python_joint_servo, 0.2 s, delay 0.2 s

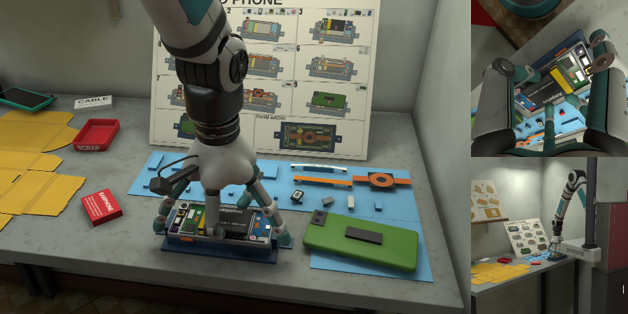R joints 6 31 119 0 30 -19, 511 -44 35, 0 0 -100, 97 24 0, 56, tips 0 -36 139, 94 -31 143, 21 30 138, -22 30 138, -94 -31 143. Torso joints 689. Base. Camera 81 -281 485, 74 37 -57, 42 -91 -4
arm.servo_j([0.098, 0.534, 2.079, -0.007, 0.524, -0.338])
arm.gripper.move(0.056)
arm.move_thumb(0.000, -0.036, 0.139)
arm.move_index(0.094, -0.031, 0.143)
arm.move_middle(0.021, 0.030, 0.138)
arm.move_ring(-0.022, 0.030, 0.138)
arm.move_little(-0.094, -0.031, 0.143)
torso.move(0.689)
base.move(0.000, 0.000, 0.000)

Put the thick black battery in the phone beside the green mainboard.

arm.servo_j([0.100, 0.529, 2.084, -0.007, 0.525, -0.341])
arm.gripper.move(0.059)
arm.move_thumb(0.000, -0.037, 0.139)
arm.move_index(0.093, -0.031, 0.143)
arm.move_middle(0.021, 0.030, 0.140)
arm.move_ring(-0.022, 0.031, 0.140)
arm.move_little(-0.094, -0.030, 0.143)
